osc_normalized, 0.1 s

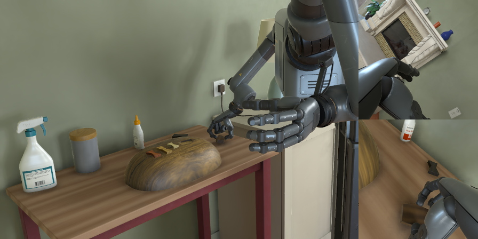R 323 -475 17, 4 19 -98, 91 -40 -4, 19, tips 17 21 108, 26 69 109, 6 44 66, -13 41 58. L 237 510 421, 100 5 3, 5 -100 7, 96, tips 17 13 122, 29 -106 123, 6 -107 125, -18 -107 121. Base. Camera 272 1251 649, 12 -95 -29, -99 -11 -7

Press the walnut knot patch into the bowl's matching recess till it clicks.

[0.033, 0.072, 0.085, 0.000, 0.002, -0.088, 0.92, 0.000, 0.000, 0.000, 0.000, 0.000, 0.000, 0.000, 0.007, -0.009, 0.000, 0.000, 0.000, 0.000, 0.000, 0.000, 0.000, 0.000, 0.000, -1.00, 0.000, 0.000, 0.000, 0.000, 0.000, 0.000, 0.000, 0.000, 0.000, 0.000, 0.000, 0.000, 0.000, 0.000, 0.000]
